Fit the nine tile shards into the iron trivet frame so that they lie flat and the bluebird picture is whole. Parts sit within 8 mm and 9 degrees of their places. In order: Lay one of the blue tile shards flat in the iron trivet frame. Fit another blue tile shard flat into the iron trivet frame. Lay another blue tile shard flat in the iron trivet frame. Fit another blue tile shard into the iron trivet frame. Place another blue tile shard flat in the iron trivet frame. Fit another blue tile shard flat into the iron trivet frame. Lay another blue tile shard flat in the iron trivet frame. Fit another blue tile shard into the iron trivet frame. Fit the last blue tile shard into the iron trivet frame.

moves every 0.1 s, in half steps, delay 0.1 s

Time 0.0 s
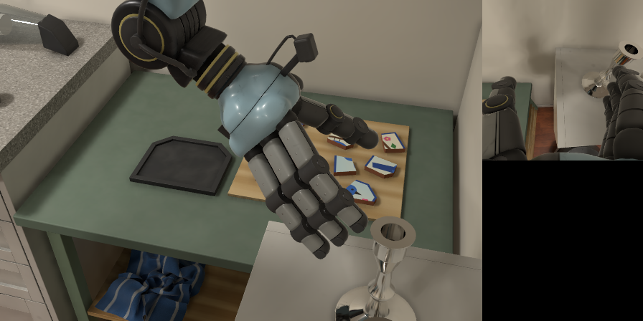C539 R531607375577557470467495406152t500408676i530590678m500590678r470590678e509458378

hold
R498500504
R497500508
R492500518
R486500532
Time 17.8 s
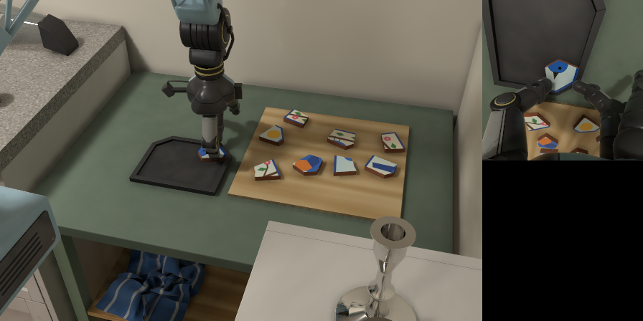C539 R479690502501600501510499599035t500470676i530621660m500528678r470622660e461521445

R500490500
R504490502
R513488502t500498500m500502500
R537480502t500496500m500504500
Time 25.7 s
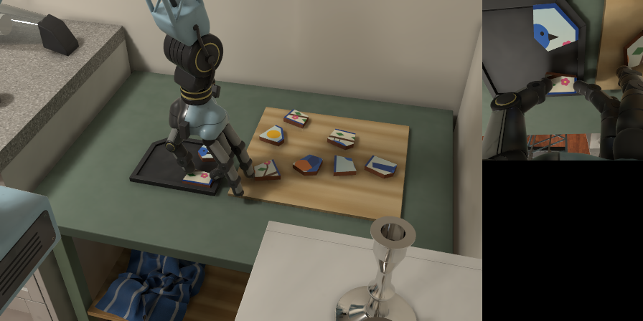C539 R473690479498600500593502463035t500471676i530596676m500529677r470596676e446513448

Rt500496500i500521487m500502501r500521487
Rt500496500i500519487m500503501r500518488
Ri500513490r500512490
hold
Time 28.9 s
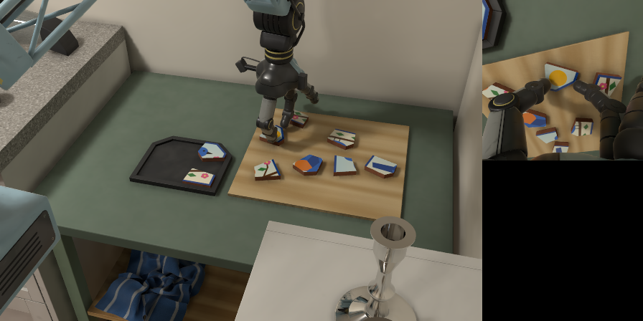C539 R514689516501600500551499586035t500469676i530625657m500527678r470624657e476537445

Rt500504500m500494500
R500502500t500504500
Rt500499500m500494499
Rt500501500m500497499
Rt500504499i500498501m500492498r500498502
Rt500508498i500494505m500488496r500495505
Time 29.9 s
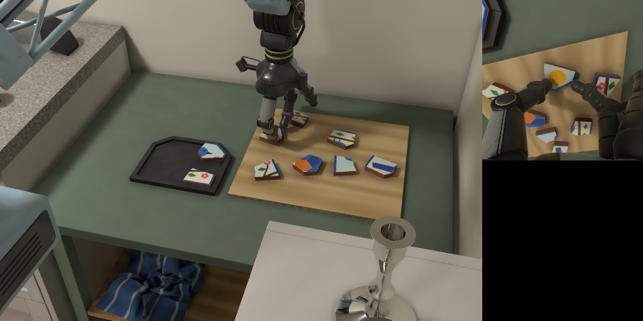C539 R514689516501600500551499586030t500471676i530614665m500524679r470615664e476537445

R497478500501498501500i500492505r500492505
R490468498501492501500i500492505r500492505
R473470494500474500500i500492505r500492505
R449478492500454500500i500492505r500492505
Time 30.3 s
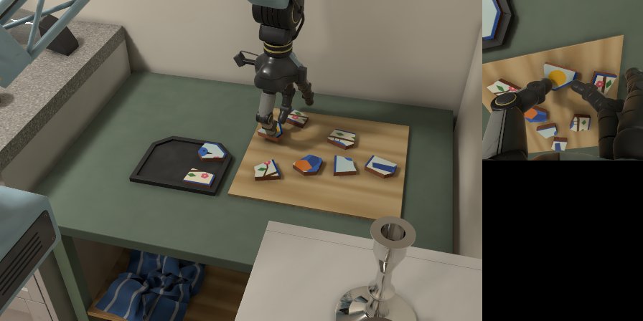C539 R512684516500600501543499590030t500471676i530605671m500524679r470605671e475532443

R428488489500436500500r500492504
R417496486499424501500
R410500484499418501500i500499500r500496502
R409500485499418501500r500497501
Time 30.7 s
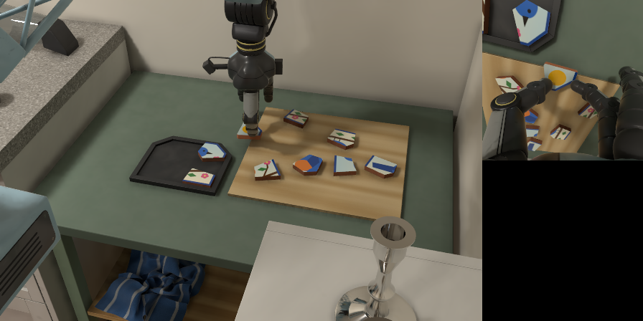C539 R495683513500600501491499600030t500471676i530599675m500524679r470597675e473526440

R407498484500418500500e495482488
R409498485500418500500i500497501e495484488
R410500484499418501500e493488493
R409500485499418501500e493490498
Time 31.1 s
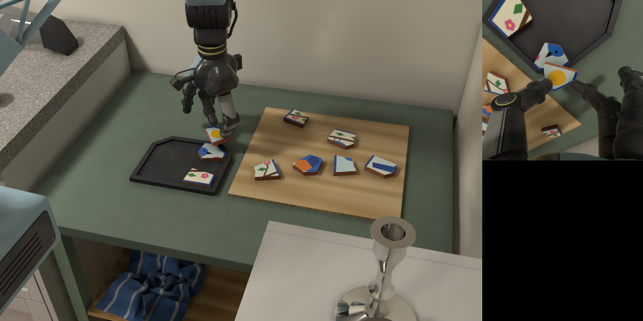C539 R475683509500600501435500576030t500471676i530597675m500524679r470595676e471522438

R409502485499418501500i500498501e493492501
R413506484500420500500e493498504
R420512486500428500500e494504508
R433512488499440501500
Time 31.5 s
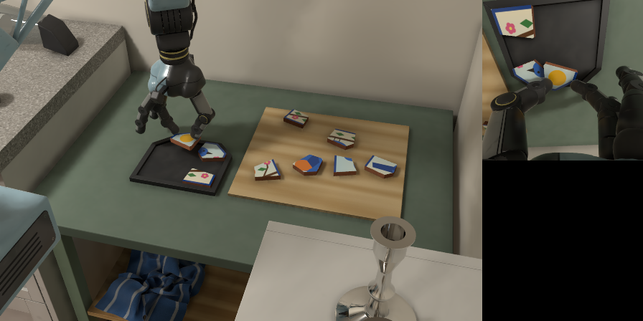C539 R457684506501600501404500526030t500471676i530595676m500524679r470595676e469521439

R455508492499460501500
R478504496500480500500
R492502500
R497500500
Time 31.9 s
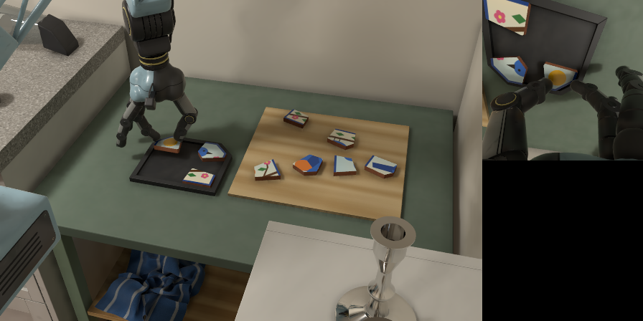C539 R450685505501600501400501507030t500471676i530595676m500524679r470595676e468522440

R500500500499500501500
hold
hold
R498500504503500500500
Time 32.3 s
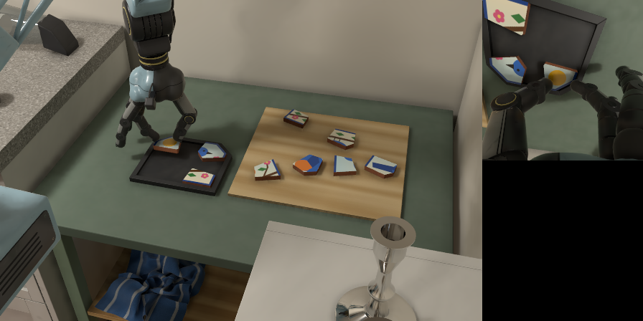C539 R450685505500600500400500507030t500471676i530595676m500524679r470595676e469522440

R497500508507500499500
R495502510508500500500
R495504510508502500500
R500508506
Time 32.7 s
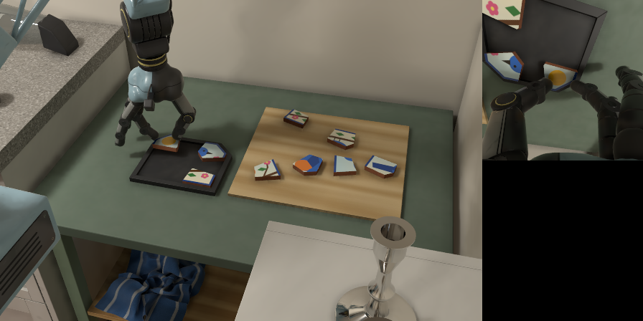C539 R450686507500600506400500507030t500471676i530595676m500524679r470595676e467521441

R500510503503500500500
R499512501
R499512501
R497510503
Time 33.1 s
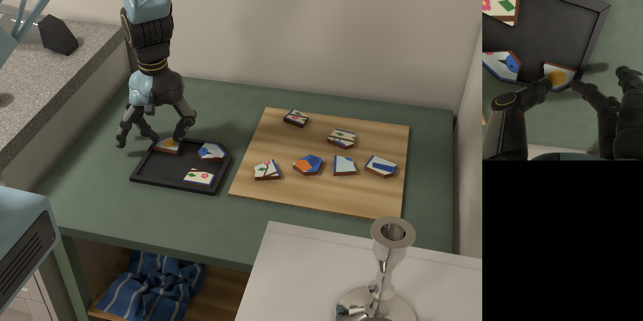C539 R449688508500600507400499507030t500471676i530595676m500524679r470595676e467523442

R495508507
hold
hold
R499498501t500506498i500508496m500491496r500508497
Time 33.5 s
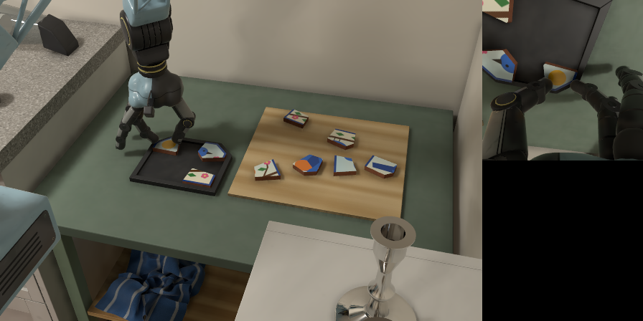C539 R449690508500600507400499507030t500471676i530595676m500524679r470595676e466524443

Rt500501499i500517491m500499498r500517491
Rt500498500i500522486m500505500r500521487
Rt500498500i500520486m500506500r500516489
Ri500514489r500514489
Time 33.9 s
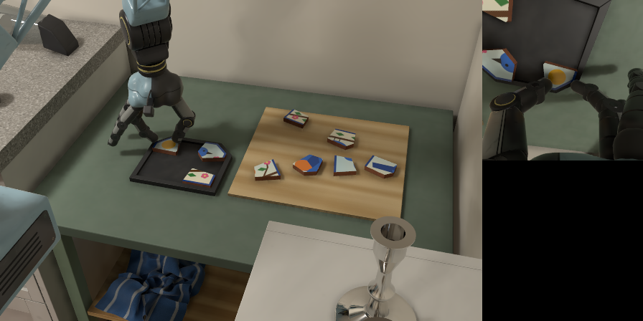C539 R449689509500600507400499507034t500470676i530617663m500527678r470616664e466523444

hold
R500496500
R501492499
R504488499r500501499
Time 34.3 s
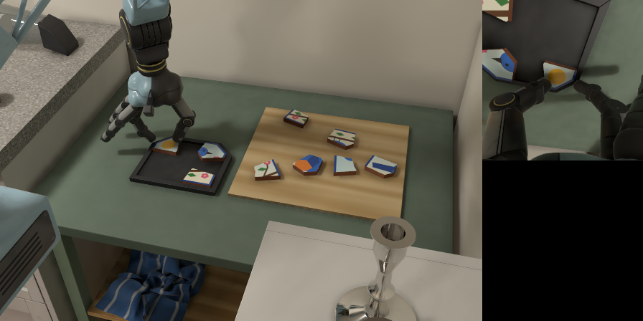C539 R449689509500600507400500507037t500469676i530624657m500529678r470624658e466523443

R511488498t500502500m500499500
R536480495t500501500
R564474488499498499500t500503499i500499501m500495499r500499501
R596476481497496500500t500501500i500501500m500499500r500501500
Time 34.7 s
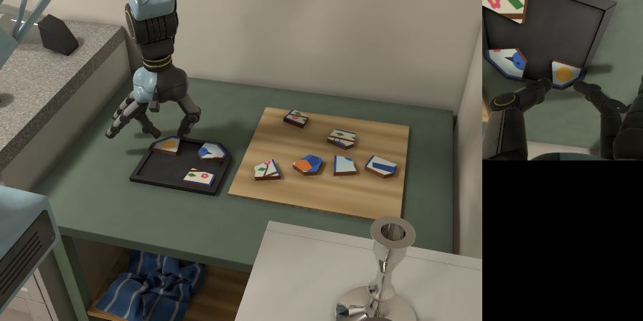C539 R456685507501600506400500507035t500470676i530624657m500528678r470624657e470521438

R613486479t500499500
R623494478499496501500t500502500i500499501m500497500r500498501e576524438
R624498477497496500500t500501500i500499500m500500501r500499500e573528440
R623500476497496500500m500499500
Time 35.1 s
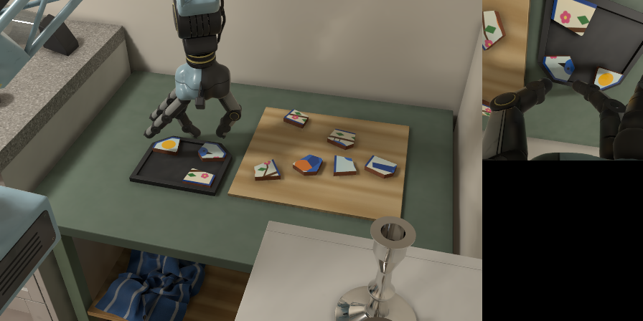C539 R481682503500600505400500503031t500471675i530623659m500526678r470620661e485525425

R623502478t500504500i500500499m500495499r500503497
R623502478499498499500t500499500i500504496m500499500r500505495
R624500477497496500500t500502500i500504496m500496499r500505496
R623502476497496500500t500500501i500508493m500502501r500508493e548540454
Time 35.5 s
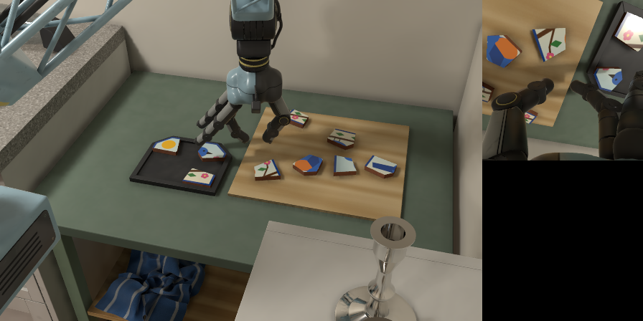C539 R508683498499600503400499501028t500472675i530619662m500523677r470619662e497532414

R623504476499498499500i500505496r500505496e543540458
R622508477497498497500i500505496r500503497e540546467
R620512478497496497500m500501500
R609518480499496499500
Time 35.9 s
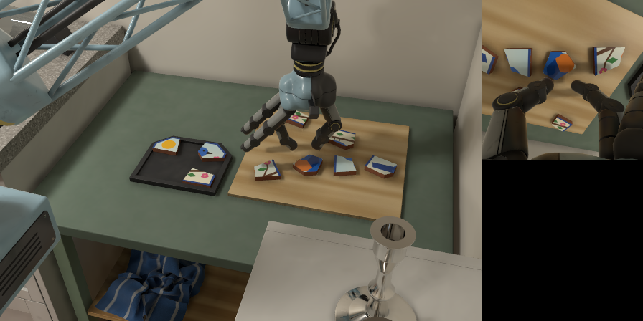C539 R534684493500600501400500498029t500473676i530624658m500525678r470624657e506543406

R593518484499498499500
R560512489i500502498
R530508495
R511502498
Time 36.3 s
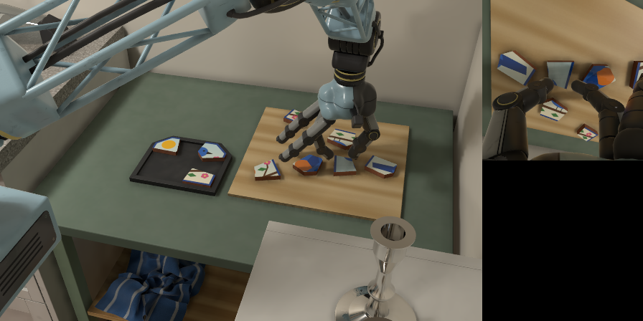C539 R548687490499600501400499497029t500473676i530623659m500525678r470625657e510550404

hold
Ri500503497
hold
R497500500
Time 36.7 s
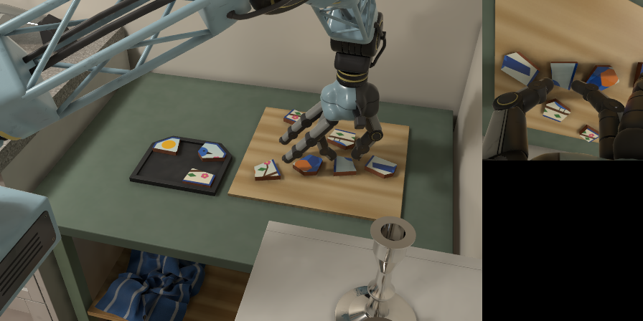C539 R548687490500600501400500497029t500473676i530623659m500525678r470625657e510550404

R496506498
R495512497
R496512498497500500500
R499510499t500503500i500502498m500498500
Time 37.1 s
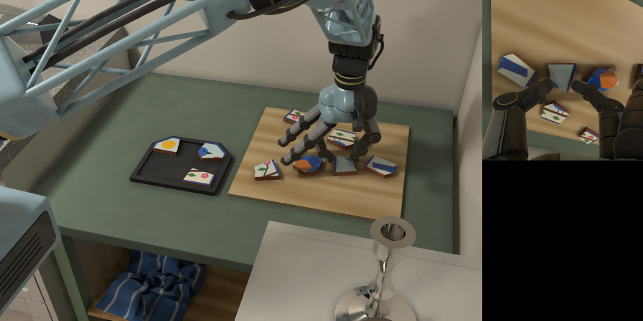C539 R548689490500600500400500497029t500473676i530622659m500525678r470625657e510550405

R500506500500500500500t500506500m500495500
Rt500506500m500495500
Rt500506500m500495500
Rt500507499m500500499
